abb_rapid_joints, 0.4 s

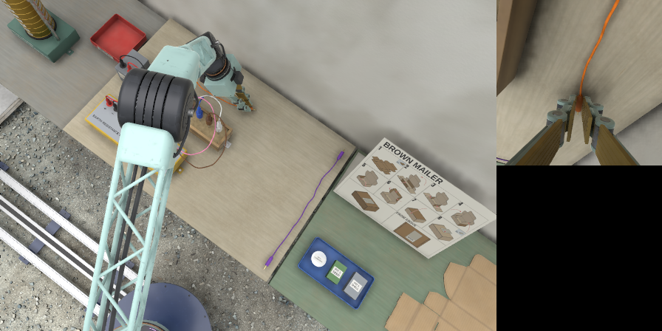R joints -25 65 74 -39 48 120, 953 251 29, 18 -43 -89, 92 39 0, 11. Torso joints 155. Camera 419 0 1282, 26 8 -96, 58 -81 9
MoveAbsJ [-24.7,65.0,74.5,-38.5,48.3,119.9], vmax, fine, tool0;
g_MoveTo 11.4;
Set_torso [155.0];

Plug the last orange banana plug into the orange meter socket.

MoveAbsJ [-24.9,62.9,75.2,-38.2,49.6,118.7], vmax, fine, tool0;
g_MoveTo 0.0;
